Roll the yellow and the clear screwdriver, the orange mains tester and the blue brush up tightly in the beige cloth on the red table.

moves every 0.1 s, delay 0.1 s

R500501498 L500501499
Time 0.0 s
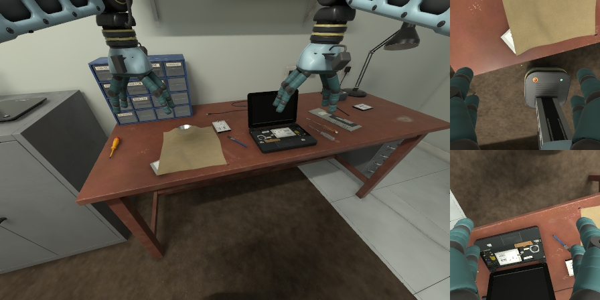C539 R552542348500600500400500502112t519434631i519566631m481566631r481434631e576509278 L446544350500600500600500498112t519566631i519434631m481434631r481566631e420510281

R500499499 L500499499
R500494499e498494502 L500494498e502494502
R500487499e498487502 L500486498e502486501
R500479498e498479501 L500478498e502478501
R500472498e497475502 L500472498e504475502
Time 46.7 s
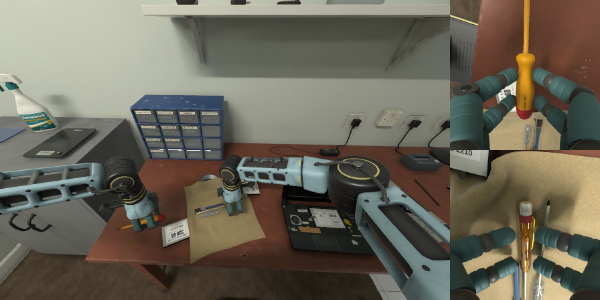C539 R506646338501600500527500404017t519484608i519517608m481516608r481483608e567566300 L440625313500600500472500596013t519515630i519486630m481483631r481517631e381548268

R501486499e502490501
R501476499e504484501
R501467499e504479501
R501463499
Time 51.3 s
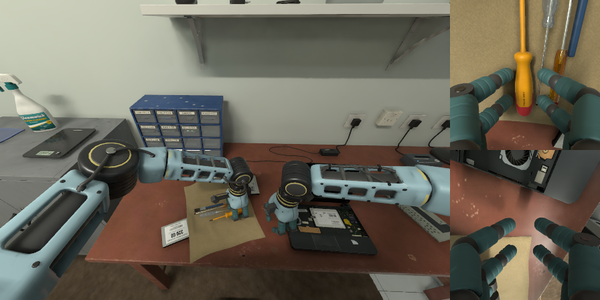C539 R543629312500600500527500404020t519482631i519518631m481518631r481482631e608552279 L510641329500600500472500596027t519522630i519479630m481477631r481523631e444557304

Li500499501
L499499499t500500501
L499492499
R497500499 L498484498t500496500i500505500m500505500r500495500
R488501497 L495474493t500498499i500504499m500504499r500496499
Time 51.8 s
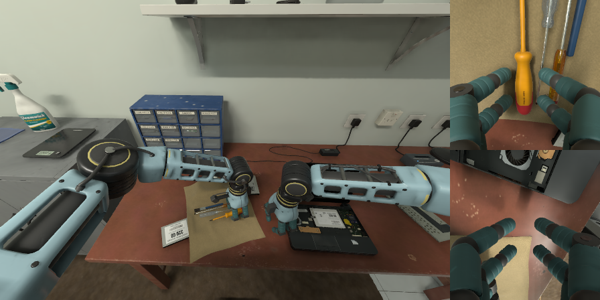C539 R543629312500600500527500404020t519482631i519518631m481518631r481482631e608552279 L510638329500600501472499596028t519522631i519478631m481478631r481522631e443556304

R477501496 L489470485t500494498i500510497m500511497r500490497e485476499
R467501494 L478475470t500498500i500504499m500504499r500497499
R462501494 L467485456t500494498i500509497m500509497r500491497
R460501494e470498523 L459494445t500500501i500501500m500501500r500500501
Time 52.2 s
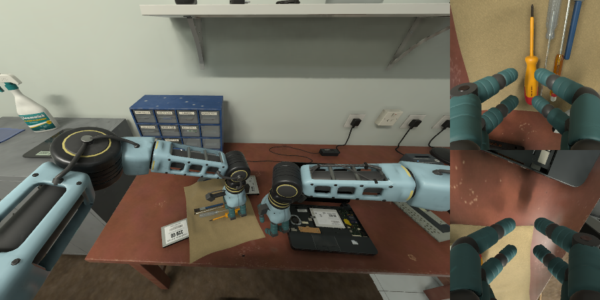C539 R535629311500600500527500404020t519482631i519518631m481518631r481482631e604553283 L506630323500600501472499596017t519518630i519485630m481485630r481516630e438550303

R460501494e468498522 L457498441t500496499i500507498m500507498r500493498
R461501494 L461500446t500502501i500495502m500495502r500505502
R465501494 L469501455t500502501
R476501495 L480501471
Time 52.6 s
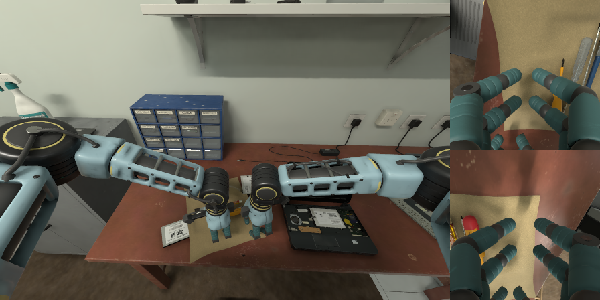C539 R523629310501600500527500404020t519482631i519518631m481518631r481482631e594552291 L493629306501600502472499596013t519516630i519487629m481487629r481514630e424544301

hold
R496501499
hold
hold
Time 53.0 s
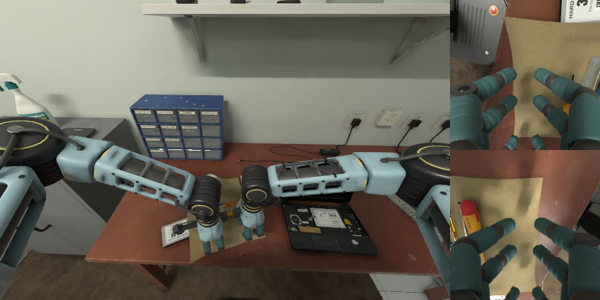C539 R518629309500600500527500404020t519482631i519518631m481518631r481482631e589552294 L489629301500600501472499596019t519518631i519483631m481483631r481518631e420543299

hold
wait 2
L499502499
hold
hold
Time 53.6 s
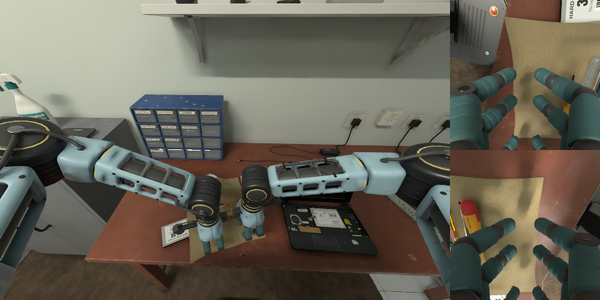C539 R518629309500600500527500404020t519482631i519518631m481518631r481482631e589552294 L489629301500600500472500596019t519518631i519483631m481483631r481518631e420543299

hold
R500512499 L499512499
R500523499 L499522499
R500530499 L499529500
R500529499 L500529500
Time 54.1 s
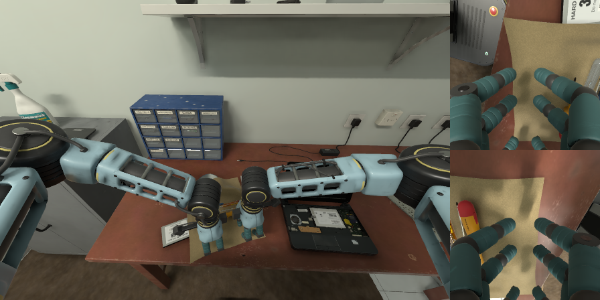C539 R518633309500600500527500404020t519482631i519518631m481518631r481482631e589555294 L489633301500600500472500596019t519518631i519483631m481483631r481518631e421546300

R500525499 L500526499
R500521499 L500521499500500500500
R500514499 L500514499
R500508499
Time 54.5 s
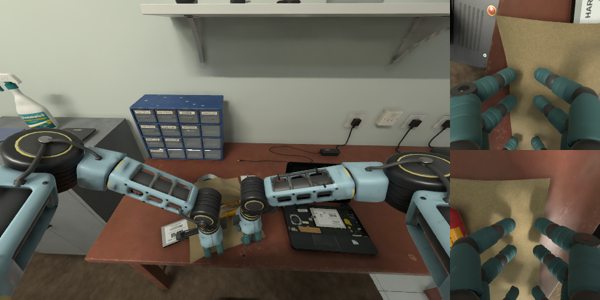C539 R518641309500600500527500404020t519482631i519518631m481518631r481482631e587559295 L489641301500600500472500596019t519518631i519483631m481483631r481518631e423550301

R500503499 L500503499
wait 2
Rm500501501 Li500499501m500499501
Rt500505500i500495500m500496501r500505500 Lt500495500i500503500m500504500r500496500
Rm500496500
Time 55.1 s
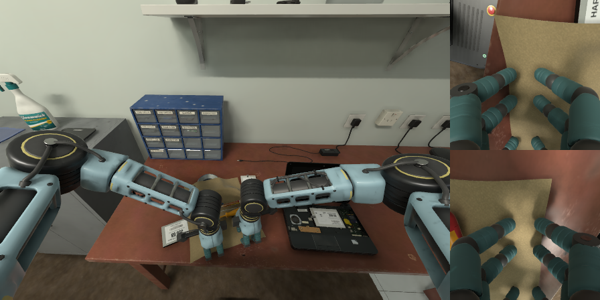C539 R518642310500600500527500404020t519482631i519518631m481518631r481482631e587559295 L489642301500600500472500596019t519518631i519483631m481483631r481518631e423550301

Rt500505500i500495500m500495500r500506500 L500503500t500495500i500504500m500504500r500496500
Rt500505500i500495500m500495500r500506500 Lt500495500i500504500m500504500r500496500
Rt500505500i500495500m500495500r500505500 Lt500496500r500496500
Rt500505500i500495500m500495500r500505500 Lt500496500i500504500m500504500r500496500
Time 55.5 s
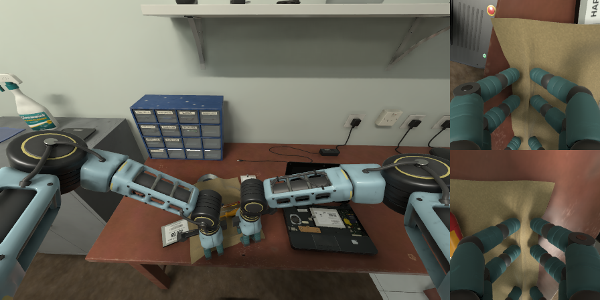C539 R518642310500600500527500404007t519489631i519512631m481512631r481488631e588559295 L489642301500600500472500596008t519511631i519487631m481488631r481513631e423550301

Rt500505500i500495500m500495500r500505500 Lt500496500r500496500
Rt500505500i500495500m500495500r500505500 Lt500496500i500504500m500504500r500496500
Rt500505500i500495500m500496500r500505500 Lt500496500i500504500r500496500
Rt500506500i500499500m500495500r500506500 Lt500496501i500503501m500503501r500496501
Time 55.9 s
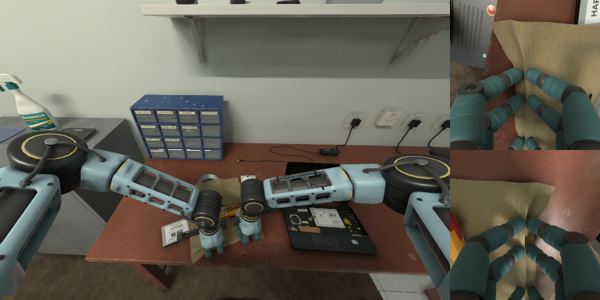C539 R518642310500600500527500404000t519493632i519509631m481508631r481492631e588559295 L489642301500600500473500596001t519507631i519490630m481491630r481509631e423550302

Rt500502499m500494499r500507499 Lt500496500i500504500m500504500r500496500
Rm500495499r500503499 Lt500500499i500505500m500505500r500495500
Rt500507497i500490496m500491496r500510496 Lt500500499i500506499m500506499r500493499
Rt500511495i500484493m500485493r500516492 Lt500498499i500502499m500502499r500497499
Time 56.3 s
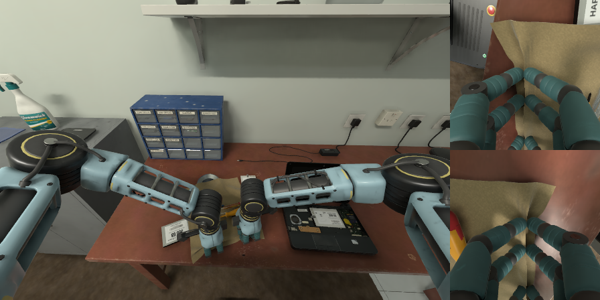C539 R518642310500600500527500404000t519494632i519510632m481508632r481493633e588559295 L489642301500600500473500596000t519506631i519491632m481492632r481508632e423550302

Rt500514493i500479490m500481490r500520489 Lt500493498i500507497m500508497r500491496
Lt500489496i500513494m500514493r500486493
Lt500487494i500517491m500518491r500482490
hold
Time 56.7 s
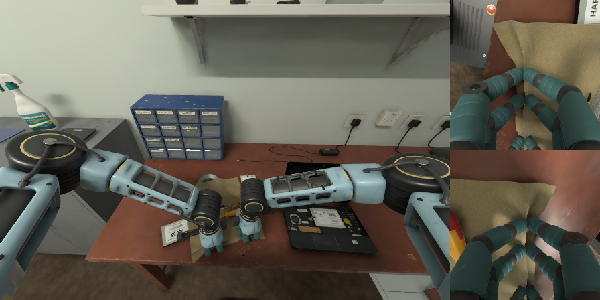C539 R518642310500600500527500404000t519495632i519509632m481508632r481493632e588559295 L489642301500600500472500596000t519504631i519492631m481492632r481507632e422550302

Lm500518491
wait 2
R503503490 L502503490
R505503481e506496497 L505503481e508497502
R508502473 L507502473
R509501470 L508501469
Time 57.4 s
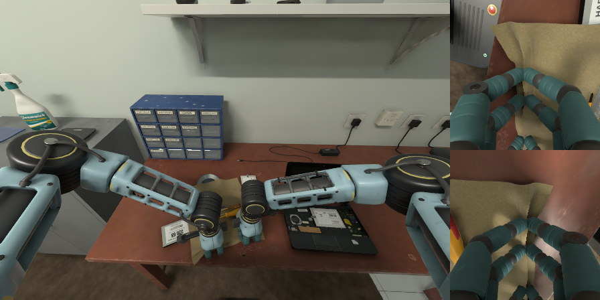C539 R519642307500600500527500404000t519495632i519509632m481508632r481493632e589559294 L490642299500600500472500596000t519504631i519493631m481493631r481507632e423550301

R509501468 L508501468
R509499470 L508499470
R506493477 L506493477
R504486487 L503486487
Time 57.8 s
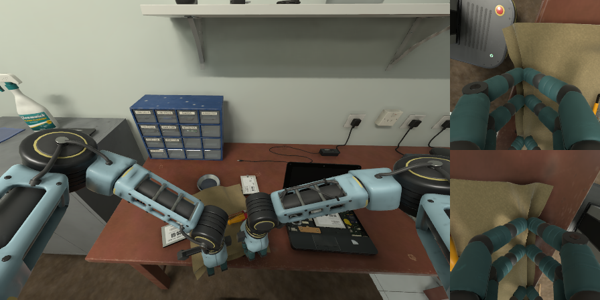C539 R522641297500600501527501404000t519495632i519509632m481508632r481493632e593558292 L493642288500600500472500596000t519504631i519493631m481493631r481507632e428550302

R499479502t500513494 L499479501
R495474514 L495475514r500482491
R492473525 L492474524
R491476530 L491476530
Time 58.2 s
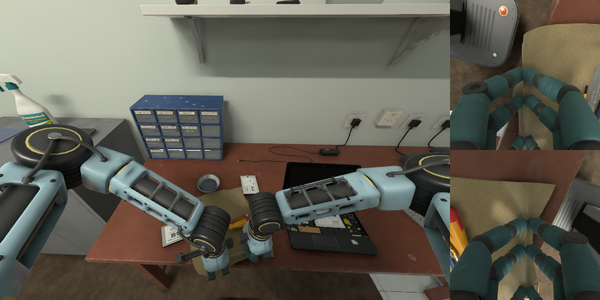C539 R522636297500600501527501404000t519496632i519509632m481508632r481493632e593556292 L493636288500600500472500596000t519504631i519493631m481493631r481507632e426547302

R490482534e489488505 L490482533
R489489536 L489488536
R489497537 L489497538e489497496
R488504537 L488504538
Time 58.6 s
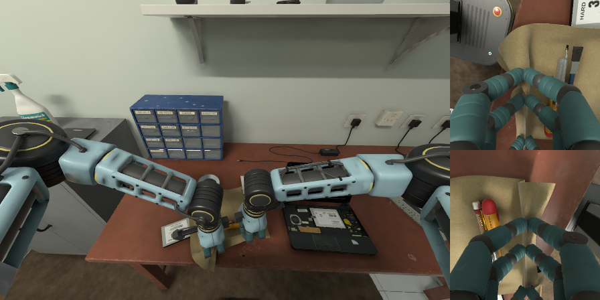C539 R519628307500600500527500404000t519496632i519509632m481508632r481493632e590552293 L490629299500600500473500596000t519504631i519493631m481493631r481507632e420544299

R489509534 L489510535
R491513531 L490513530
R492516527 L491515527
R493517525 L492517525
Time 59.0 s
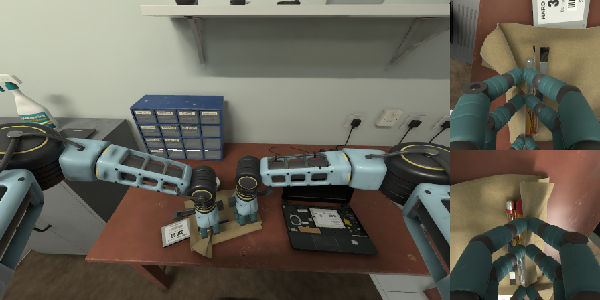C539 R515631320500600499527499404000t519496632i519509632m481508632r481493632e583555297 L486632312500600499472501596000t519504631i519493631m481493631r481507632e417546299

R494517523 L493518523
R494517521i500480490 L494517521i500516492
R496512514t500507496i500486493m500488493r500513493 L496512514t500495497i500510495m500511494r500488494
R498507507t500496498i500498497m500500497r500500497 Lt500506500i500499499m500499498r500501498
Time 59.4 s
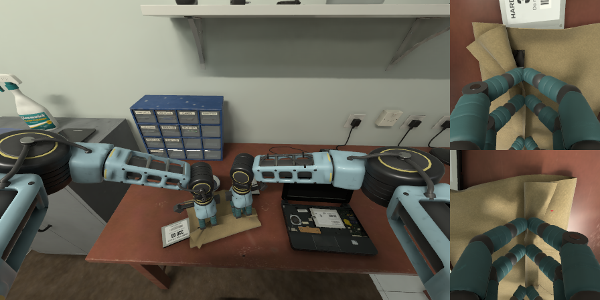C539 R513636328500600500527499404000t519496632i519509632m481508632r481493632e579558298 L484636319500600500472500596000t519504631i519493631m481493631r481507632e418549299

Rt500488499i500506499m500508499r500491499 Lt500512500i500491500m500491499r500509499
Rt500488500i500509499m500509500r500489499 Lt500512501i500490501m500490500r500511500
Rm500509501 Li500492501
Ri500504500m500504500r500495500 Lt500503500i500496500m500496500r500504500
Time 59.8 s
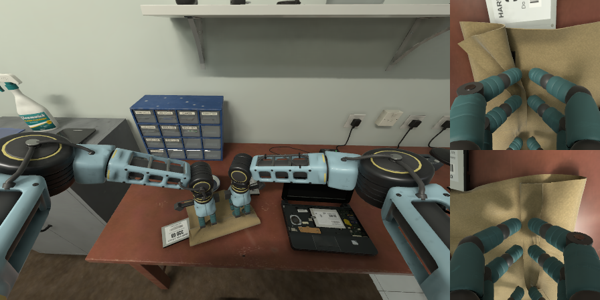C539 R512638330500600500527500404014t519484631i519515631m481515631r481486631e578559298 L483638321500600500472500596014t519515631i519485631m481485631r481515631e418550299

Rt500499500 Lm500499500r500501500
hold
hold
hold
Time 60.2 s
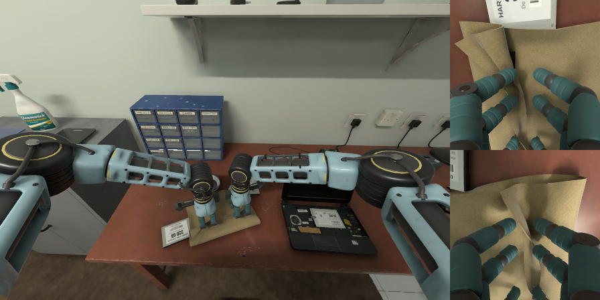C539 R512638330500600500527500404018t519483631i519517631m481517631r481483631e578559298 L483638321500600500472500596018t519517631i519483631m481483631r481517631e418550299

hold
R500501500 L499501501
R498502507 L497502508
R495502515i500501500m500501500 L495502515t500501500i500499500m500499500r500501500
R493500523 L493500523
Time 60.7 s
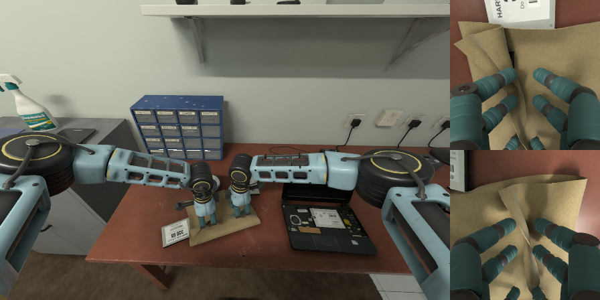C539 R512638330500600500527500404018t519483631i519517631m481517631r481483631e578559298 L483638322500600500472500596018t519517631i519483631m481483631r481517631e418550300

R491496528 L492496528
R490488532 L490488532
R490482534 L490482534
R490479533e472494505 L490479533
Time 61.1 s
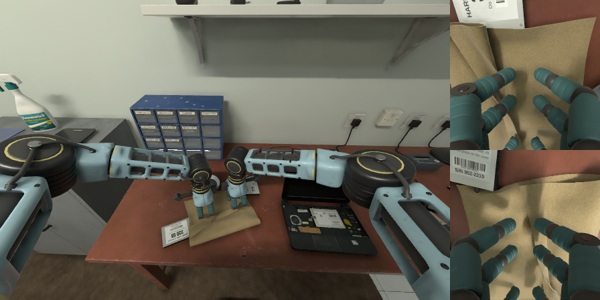C539 R509636340500600500527500404019t519483631i519518631m481518631r481483631e570560300 L480636332500600500472500596019t519518631i519482631m481482631r481518631e418551299

R491481528 L491481529
R494487518 L495487519
hold
R500498502 L500498502
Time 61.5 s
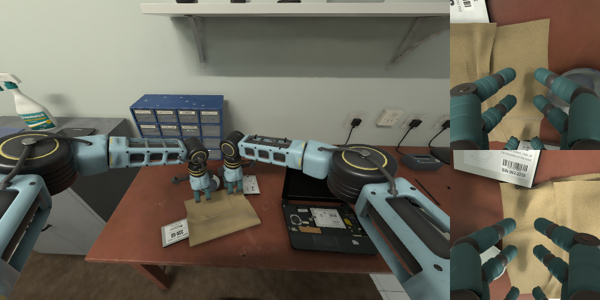C539 R507629349500600500527500404019t519483631i519518631m481518631r481483631e564558301 L478630340500600500472500596019t519518631i519482631m481482631r481518631e418550299

hold
hold
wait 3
R502501499
hold
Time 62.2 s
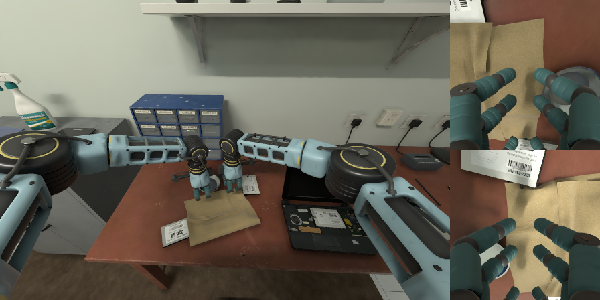C539 R507629350500600500527500404019t519483631i519518631m481518631r481483631e564558301 L478629341500600500472500596019t519518631i519482631m481482631r481518631e418549299

hold
hold
hold
R503511502 L495508498e500498500
R505522505 L489515497e496502499
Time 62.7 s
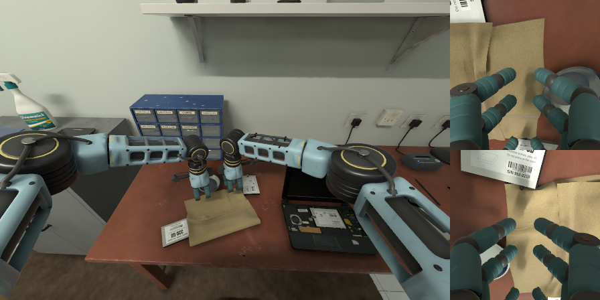C539 R507629350500600500527500404019t519483631i519518631m481518631r481483631e564558301 L478629341500600500472500596019t519518631i519482631m481482631r481518631e418549299

R506529507 L484522497
R505529506 L483524497
R503526503 L486523497
R502522501 L491520497
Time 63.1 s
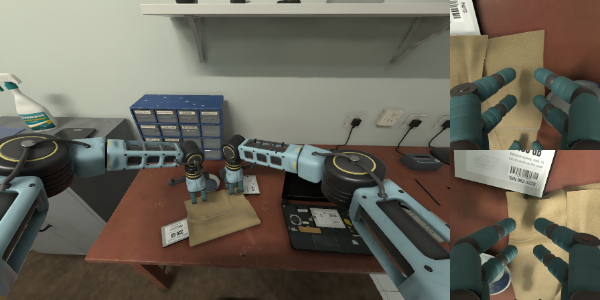C539 R509638352500600500527500404019t519483631i519518631m481518631r481483631e562564301 L473636341500600500472500596019t519518631i519482631m481482631r481518631e416552299

R501515499 L496517498
L499516499
Rt500499500 L500511499
hold
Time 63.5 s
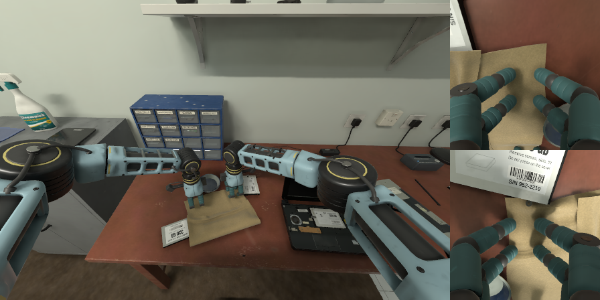C539 R509642353500600500527500404019t519483631i519518631m481518631r481483631e561566301 L471641340500600500472500596019t519518631i519482631m481482631r481518631e416554299

Rr500499500
Rt500504500i500496500m500496500r500504500
Lt500501500
Rt500504500i500496500
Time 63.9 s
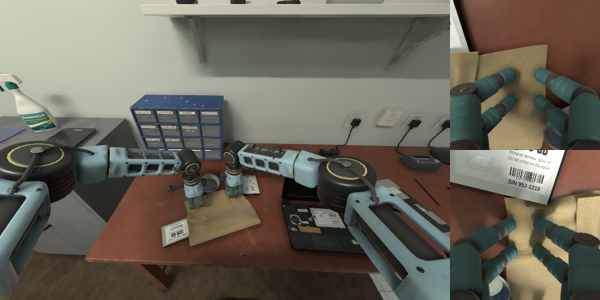C539 R509642353500600501527501404014t519485631i519515631m481516631r481485631e561566301 L471642341500600500472500596019t519518631i519482631m481482631r481518631e416554299

Rt500504500i500496500m500496500r500504500
Rt500504500i500496500m500496500
Rt500504500i500496500r500504500
Rt500504500i500496500m500496500 Lt500501501
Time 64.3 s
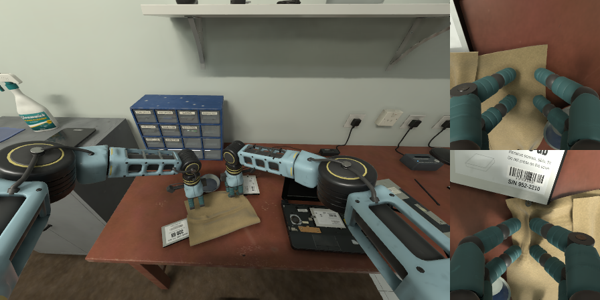C539 R509642353500600501527501404007t519489631i519512631m481512631r481488630e561566301 L471642341500600500472500596019t519518631i519482631m481482631r481518631e416554299

Rt500504500i500496500m500496500r500503500 Lm500500501
Rt500504500i500496500m500496500r500504500
Rt500504500i500496500m500496500 Li500499501
Rt500504500i500496500m500495500r500504500
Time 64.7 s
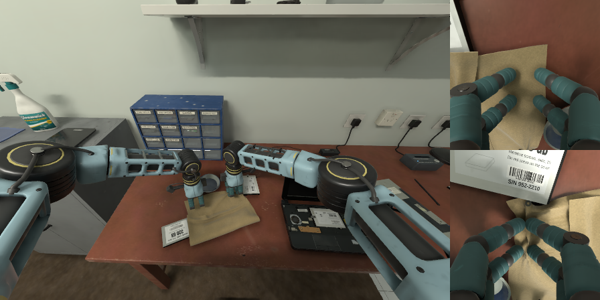C539 R509642353500600501527501404000t519493631i519508631m481510631r481491631e561566301 L471642341500600500472500596020t519518631i519482631m481482631r481518631e416554299

Rt500505500i500495500r500504500
Rt500505500i500494500m500500499r500505500 Lm500499500
Rt500506500m500501500r500505500 Li500500499
Rt500501499i500497499r500506500
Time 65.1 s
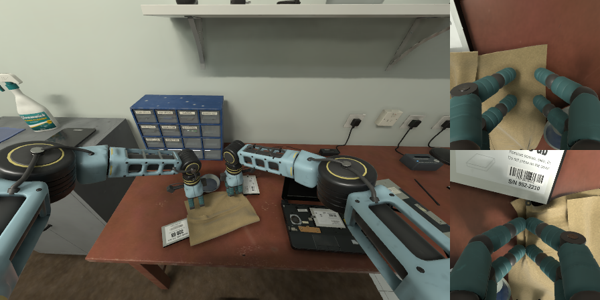C539 R509642353500600501527501404000t519494632i519508633m481509631r481493632e561566301 L471642341500600500472500596020t519518631i519482631m481482631r481518631e416554299

Rt500504498i500495498m500498499r500503499
Rt500509496i500488495m500491496r500508496
Rt500513494i500482491m500484493r500513492
Rt500515493i500479489m500481491r500517490 Lt500495500i500503501m500505500r500495500
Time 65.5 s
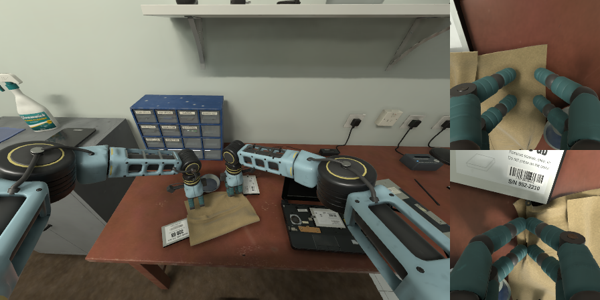C539 R509642353501600501527501404000t519495632i519507632m481510632r481495632e561566301 L471642341500600500472500596019t519518631i519482630m481482631r481518631e416554300

hold
Lt500494500i500504501m500505500
Lt500495500i500505500m500505500r500495500
Lt500495500i500505500m500505500r500495500
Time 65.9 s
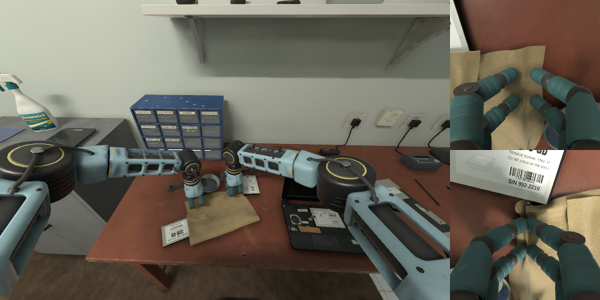C539 R509642353501600501527500404000t518496632i519507632m481509631r481495631e561566301 L471642341500600500472500596011t519512631i519485631m481486631r481514631e416554299

Lt500495500i500506500m500506500r500495500
Lt500495500i500505500m500506500r500495500
L500503500t500495500i500505500m500506500r500495500
Lt500495500i500506500m500506500r500495500
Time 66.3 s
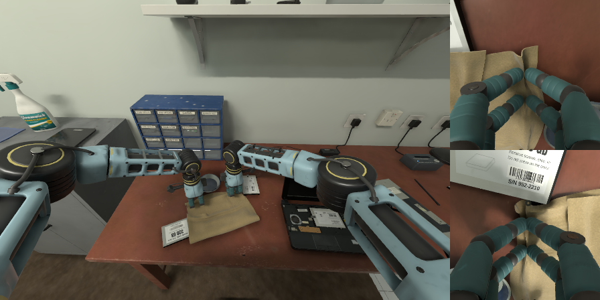C539 R509642353501600501527500404000t518496632i519507632m481509631r481495631e561566301 L471642341500600500473500596000t519507632i519491632m481492632r481507631e416554299

Lt500499499m500506499r500495500
Lt500499499i500502499m500507499r500494500
Lt500495498i500506497m500505497r500496498
Lt500490497i500511495m500511495r500490495
